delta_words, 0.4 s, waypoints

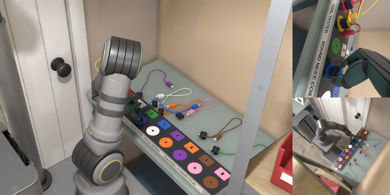R -17 916 987, 57 81 -15, 12 10 99, 12, tips 13 21 104, 12 56 106, 6 37 55. Base. Camera 1838, 1 65 76, 100 -1 0

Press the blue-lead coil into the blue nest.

R right 1 tipaway 1 tipleft 17 close 12t500507498i501492498m500500500 B500500500
